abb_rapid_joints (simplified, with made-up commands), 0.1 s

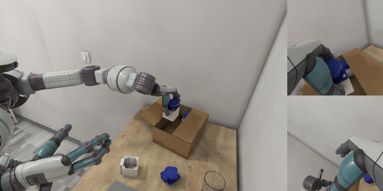R joints 23 44 61 140 75 -57 91, 503 -465 377, 70 72 4, 71 -70 10, 119, tips 21 -14 152, 30 130 154, 6 130 155. L joints 125 -4 -78 62 36 -94 93, 939 -210 204, 28 -7 -96, -83 -51 -21, 77, tips 22 -10 154, 30 -108 155, 6 -107 155. Torso joints 366. Camera 548 -845 715, 29 81 -51, 94 -33 1
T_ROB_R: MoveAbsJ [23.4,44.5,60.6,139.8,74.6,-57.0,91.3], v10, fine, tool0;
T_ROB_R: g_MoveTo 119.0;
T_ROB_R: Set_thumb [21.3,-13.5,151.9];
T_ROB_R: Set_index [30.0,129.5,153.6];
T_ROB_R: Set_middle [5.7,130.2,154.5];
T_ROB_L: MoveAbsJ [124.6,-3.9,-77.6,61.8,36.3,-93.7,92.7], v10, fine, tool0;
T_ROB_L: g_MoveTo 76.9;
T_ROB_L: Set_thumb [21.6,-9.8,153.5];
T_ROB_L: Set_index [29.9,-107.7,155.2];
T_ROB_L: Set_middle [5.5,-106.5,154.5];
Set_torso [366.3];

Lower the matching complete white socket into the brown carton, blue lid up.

T_ROB_R: MoveAbsJ [23.4,44.5,60.7,139.8,74.7,-57.1,91.3], v10, fine, tool0;
T_ROB_L: MoveAbsJ [125.7,-4.2,-80.3,60.5,38.2,-93.4,95.0], v150, fine, tool0;
T_ROB_L: g_MoveTo 62.1;
T_ROB_L: Set_thumb [22.8,-34.0,151.3];
T_ROB_L: Set_index [29.8,-95.7,155.1];
T_ROB_L: Set_middle [5.7,-95.5,153.3];
